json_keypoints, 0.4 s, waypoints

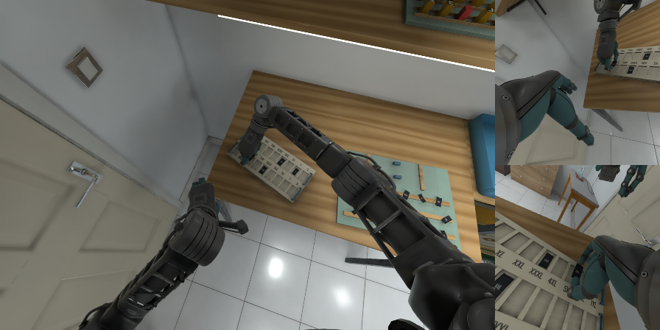R 548 -119 37, 0 0 -100, -57 82 0, 19, tips 17 23 107, 17 69 108, 6 45 63, -10 42 56. L 368 48 179, 0 0 -100, -100 0 0, 96, tips 15 12 123, 21 -106 124, 4 -106 125, -13 -107 122. Base. Head -15 66. Camera 217 -16 757, 39 -11 -92, -27 -96 0
{"right": {"points": [547.1, -119.2, 156.6, 558.7, -135.0, 36.6, 536.4, -103.1, 36.6], "thumb": [17.3, 23.0, 106.7], "index": [17.0, 69.2, 108.2], "middle": [6.3, 44.7, 62.9], "ring": [-9.8, 42.2, 56.3]}, "left": {"points": [367.7, 47.7, 299.1, 309.8, 47.9, 179.0, 425.8, 47.9, 179.1], "thumb": [15.0, 12.0, 123.1], "index": [21.1, -105.6, 124.2], "middle": [4.0, -106.2, 125.3], "ring": [-12.6, -106.9, 121.5]}, "base": [0.0, 0.0, 0.000], "head": [-0.269, 1.160]}

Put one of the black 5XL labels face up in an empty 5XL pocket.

{"right": {"points": [547.8, -117.7, 152.1, 555.2, -128.3, 32.3, 541.5, -108.9, 32.0], "thumb": [15.3, 27.0, 105.7], "index": [18.0, 62.9, 105.9], "middle": [6.3, 44.7, 62.8], "ring": [-9.8, 43.2, 55.3]}, "left": {"points": [367.7, 47.7, 299.1, 309.7, 47.7, 179.1, 425.7, 47.7, 179.1]}, "base": [0.1, 0.0, 0.000]}
